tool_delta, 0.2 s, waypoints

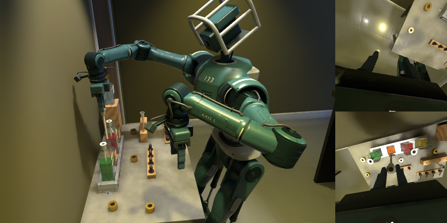R -298 481 1025, 0 100 0, -8 0 100, 25. L 14 494 670, 0 100 0, -25 0 97, 68. Base. Camera 821, -2 45 90, 100 3 0

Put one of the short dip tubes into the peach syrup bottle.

R500500503500500500496 L500500500 B500500500
